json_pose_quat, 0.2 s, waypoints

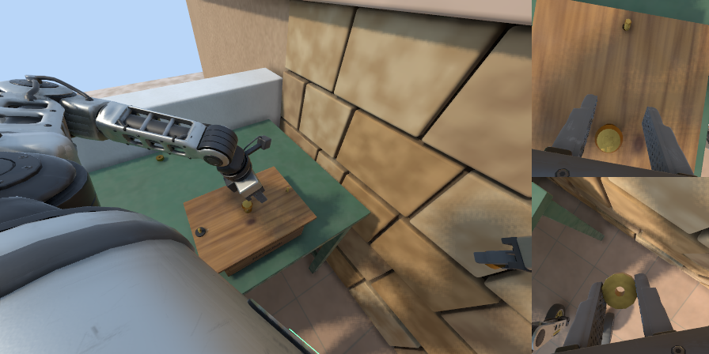R 447 -260 182, 29 11 -95, 35 -94 0, 29. L 344 235 148, 35 -15 -93, -49 -87 -4, 46. Base. Head 35 48. Camera 105 45 547, 55 38 -74, 57 -82 0
{"right": {"position": [0.447, -0.260, 0.182], "rotation": [0.030, -0.972, -0.178, -0.154], "gripper": 0.029}, "left": {"position": [0.344, 0.235, 0.148], "rotation": [0.028, 0.948, -0.252, 0.190], "gripper": 0.046}, "base": [0.000, 0.000, 0.000], "head": [0.602, 0.839]}

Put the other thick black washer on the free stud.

{"right": {"rotation": [0.029, -0.972, -0.177, -0.154], "gripper": 0.000}, "left": {"position": [0.354, 0.298, 0.148], "rotation": [0.011, 0.964, -0.169, 0.204]}}
